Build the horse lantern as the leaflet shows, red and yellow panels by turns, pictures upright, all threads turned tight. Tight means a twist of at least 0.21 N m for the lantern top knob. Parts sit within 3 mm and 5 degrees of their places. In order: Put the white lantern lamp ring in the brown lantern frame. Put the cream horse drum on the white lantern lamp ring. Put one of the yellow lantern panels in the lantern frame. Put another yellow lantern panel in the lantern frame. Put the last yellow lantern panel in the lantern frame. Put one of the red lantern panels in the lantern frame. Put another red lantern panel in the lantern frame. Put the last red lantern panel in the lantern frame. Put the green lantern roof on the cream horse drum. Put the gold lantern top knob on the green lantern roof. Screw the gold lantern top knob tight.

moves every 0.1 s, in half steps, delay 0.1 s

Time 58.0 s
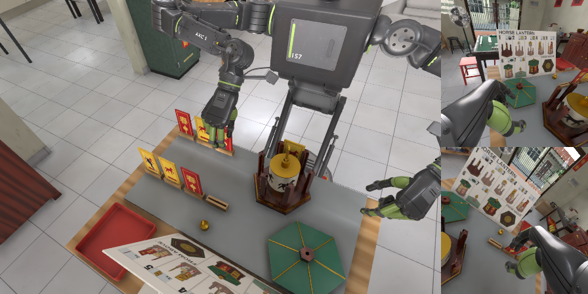C550 R491634364498600495446494416029t515525625i523569626m507569625r490541566l479539560e456582445 L580647319445577532551500586034t515487624i515420625m506456574r490460566l479461560e680619369

R397506499e482514548
R397510499
R397514499500500500500
R397516499
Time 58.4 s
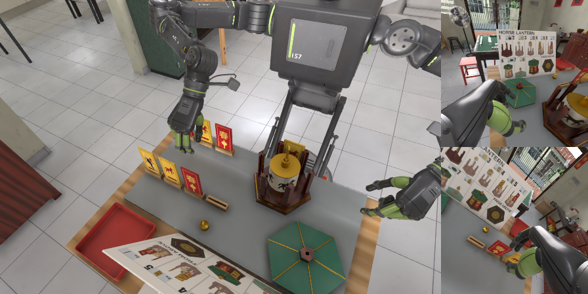C550 R468637363498600496447495415029t515525625i523569626m507569625r490540566l479539560e452586456 L580647319445577532551500586034t515487624i515420625m506456574r490460566l479461560e680619369

R404524497500500500500
R413532499500500500500
R445538501e497514504
R478538501
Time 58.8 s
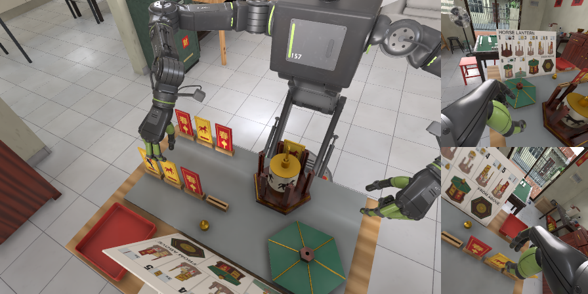C550 R448643362498600497447497415029t515525625i523569626m507569625r490540566l479539560e450591461 L579647319445577532551500586034t515487624i515420625m506456574r490460566l479461560e680619369

R498522502
R502508502
hold
hold
hold
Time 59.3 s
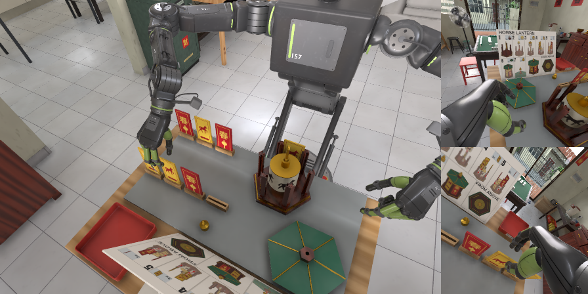C550 R447648362498600497447496415029t515525625i523569626m507569625r490540566l479539560e450593461 L579647319445577532551500586034t515487624i515420625m506456574r490460566l479461560e680619369

hold
hold
R502496500
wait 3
R501514504496498499500t500506500i500494500m500496501
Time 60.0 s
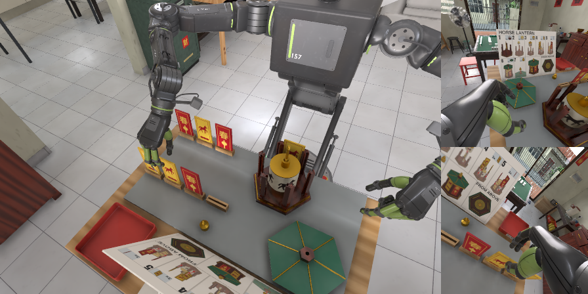C550 R447647362498600497447496415029t515525625i523569626m507569625r490540566l479539560e450592461 L579647319445577532551500586034t515487624i515420625m506456574r490460566l479461560e680619369

R501530504492498501500
R501536504t500506500i500494500m500495501
R500528502t500506500i500494500m500494500
R500516502t500505500i500494500m500494500
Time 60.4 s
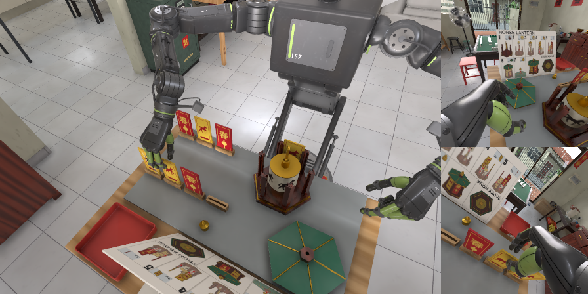C550 R448653362498600493448493415019t515530625i523563626m507565626r490540566l479539560e449595462 L579647319445577532551500586034t515487624i515420625m506456574r490460566l479461560e680619369

Rt500506499i500494499m500493499
Rt500506500i500494500m500494500
Ri500495500m500494500
Rt500504500i500495500m500494500
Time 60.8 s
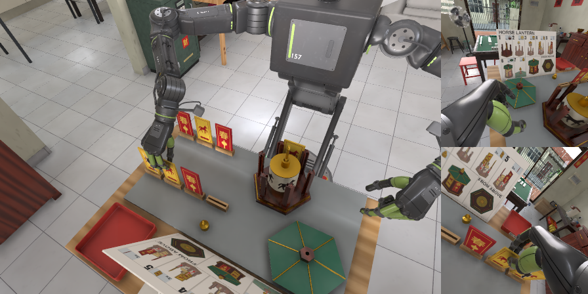C550 R447655362498600493448493415004t515537624i524556625m507557625r490540566l479539560e449596462 L579647319445577532551500586034t515487624i515420625m506456574r490460566l479461560e680619369

Rt500503499i500498499m500498499
Rt500508497i499497498m499498498r500500499l500501498
R500494502t501512495i499496498m499497497r500500497l500500497
R500470502t501512495i499495498m499495497l501500497
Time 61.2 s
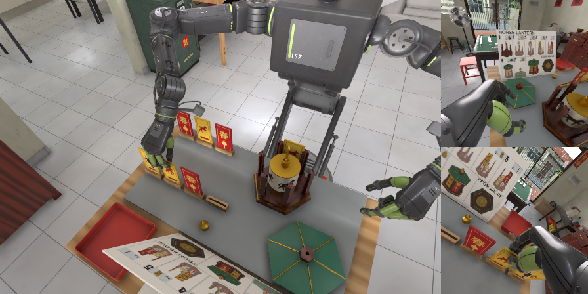C550 R447655362498600493448493415001t515538625i524554625m507554626r490540566l479539560e449596462 L579647319445577532551500586034t515487624i515420625m506456574r490460566l479461560e680619369

R502440502i499494498m500494497r500500497l501500497
R501414504r500500497e503462504
R501400504r500500497l500500498
R502392502r500500497l500500498
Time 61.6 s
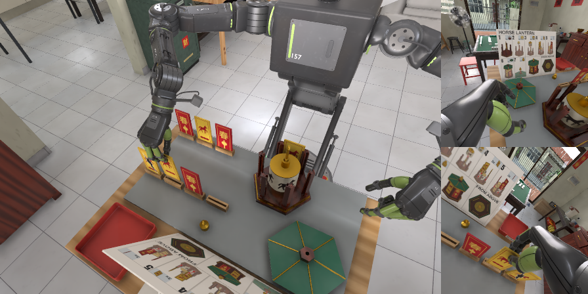C550 R447644362498600493448493415000t515539624i524554625m507554625r490540562l479539556e449592463 L579647319445577532551500586034t515487624i515420625m506456574r490460566l479461560e680619369

R506392499500502500500
R533406496500514500500r500501497l500501498
R563426494502526500500e519450464
R582446491502534500500e527446449
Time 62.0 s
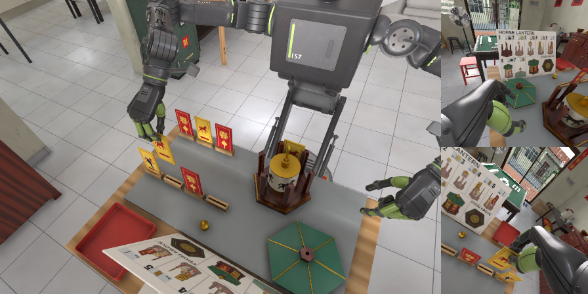C550 R450622362498600493444493417000t515539624i524554625m507554625r490540559l479540554e451584462 L579647319445577532551500586034t515487624i515420625m506456574r490460566l479461560e680619369

R588462489502536500500r499501498l500501498
R590474490502538500500
R588478489500538500500
R588484491500536500500i498494498r500502499l500501499
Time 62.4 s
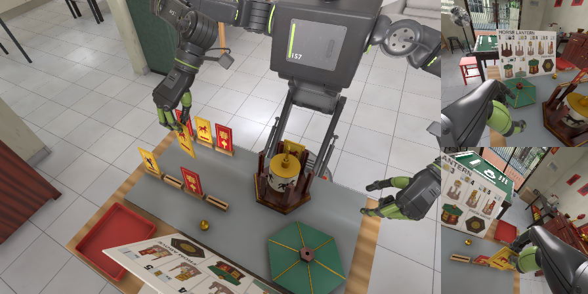C550 R469613359496600495425493435000t515539624i524554625m507554625r490542557l478541551e458573449 L580647319445577532551500586034t515487624i515420625m506456574r490460566l479461560e680619369

R588488491502536500500e558464425
R586490491502538500500e564468426
R586492491500538498500e576462431
R588498491500538498500e589452439
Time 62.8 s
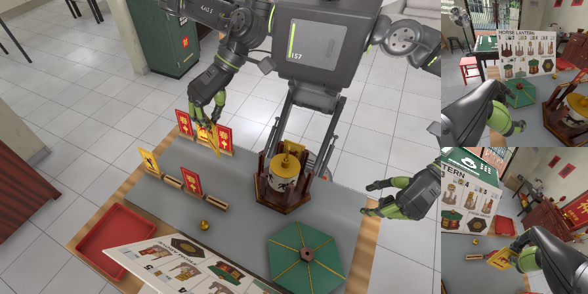C550 R488610357495600496410493458000t515539624i524554625m507554625r490543556l478542550e470566433 L580647319445577532551500586034t515487624i515420625m506456574r490460566l479461560e680618369

R588500491502538500500e596456442
R586504491502538500500e594478442
R582512493500536498500e588494445
R570526493500530498500e565516450
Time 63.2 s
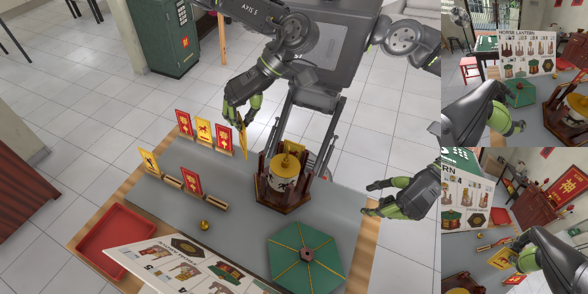C550 R508611354494600498401494485000t515539624i523554625m507554625r490543556l478542550e490558421 L580647319445577532551500586034t515487624i515420625m506456574r490460566l479461560e680618369

R551536497500522500500e540538453
R526530499e514540468
R506514501e500528484
R497504504500500498500e495518491
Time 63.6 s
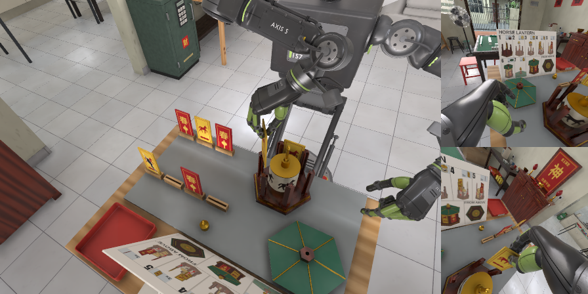C550 R519618353494600499400494502000t515539624i523553625m507554625r490543556l478542550e499564412 L580647319445577532551500586034t515487624i515420625m506456574r490460566l479461560e680619369

Re495516493
R501498504498500500500
hold
R500498502
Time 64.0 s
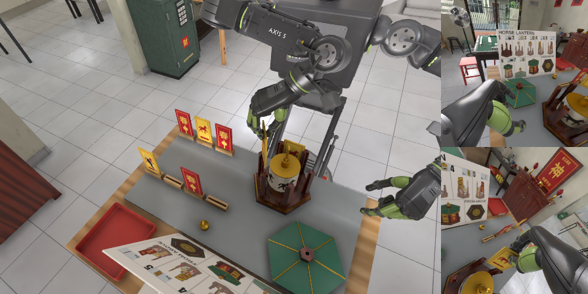C550 R519618353495600499400495502000t515539624i523553625m507554625r490543556l478542550e497566411 L579647319445577532551500586034t515487624i515420625m506456574r490460566l479461560e680619369

hold
Rt502511497m499495498
hold
R497498504
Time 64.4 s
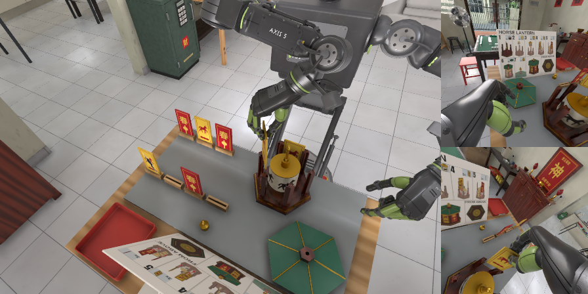C550 R519618353495600499400495502000t515539624i523553625m507554625r490543556l478542550e497566411 L580647319445577532551500586034t515487624i515420625m506456574r490460566l479461560e680619369

R497498506
hold
hold
hold
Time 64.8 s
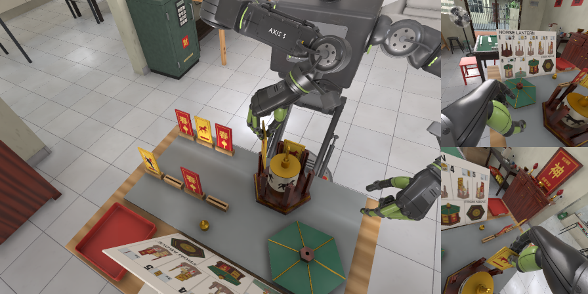C550 R519618353495600499400495502000t515539624i524554625m506554625r490543556l478542550e497566411 L580647319445577532551500586034t515487624i515420625m506456574r490460566l479461560e680619369

R499504504497502504500
R499508504495504505500
R499506504
R499502504498500502500
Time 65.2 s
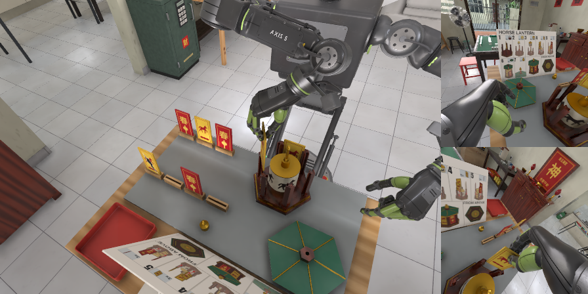C550 R519620353492600497400492504000t515539624i524554625m506554625r490543556l478542550e497567411 L580647319445577532551500586034t515487624i515420625m506456574r490460566l479461560e680619369

R499502504
R499504504
R500506502
R500508502
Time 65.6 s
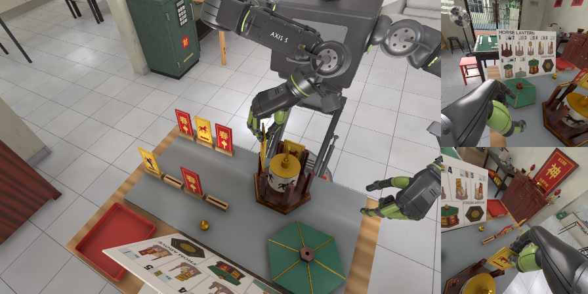C550 R519621353492600497400492504000t515539624i524554625m506554625r490543556l478542550e497567410 L580647319445577532551500586034t515487624i515420625m506456574r490460566l479461560e680619369

R500510502
R499510504
hold
hold
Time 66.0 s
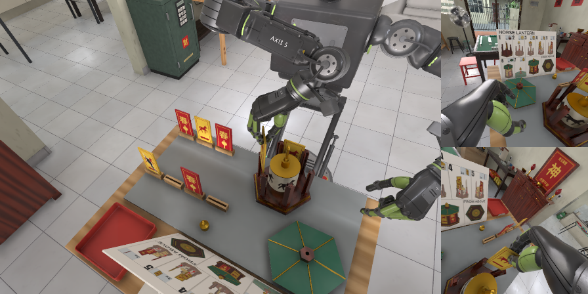C550 R519623353492600497400492504000t515539624i524554625m506554625r490543556l478542550e497568410 L580647319445577532551500586034t515487624i515420625m506456574r490460566l479461560e680619369

hold
R498526502e494532487
R498558502e490552481
R497580504e489568478
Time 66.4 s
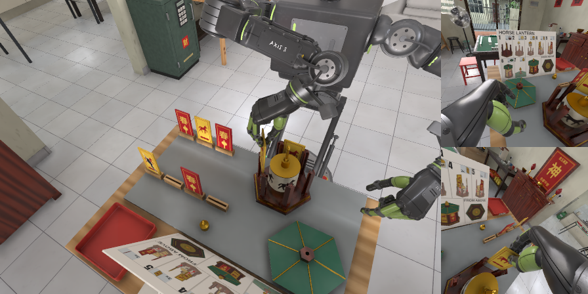C550 R519627353492600497400492504000t515539624i524554625m506554625r490543556l478542550e496571409 L580647319445577532551500586034t515487624i515420625m506456574r490460566l479461560e680618369

R499584504e490572481
R499576504e494568483
R499562504500502500500e500552488
R499544504e501538492
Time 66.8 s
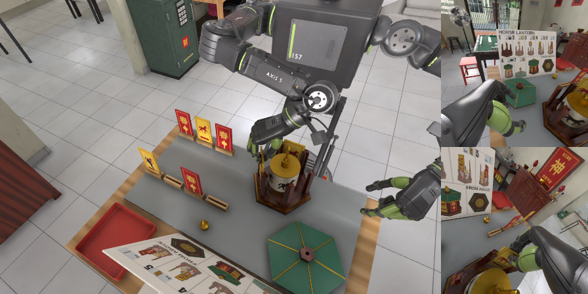C550 R519645353492600497400492504000t515539624i524554625m506554625r490543556l478542550e494585405 L580647319445577532551500586034t515487624i515420625m506456574r490460566l479461560e680619369

R500528502e499532496
R500512502
R497506504
hold
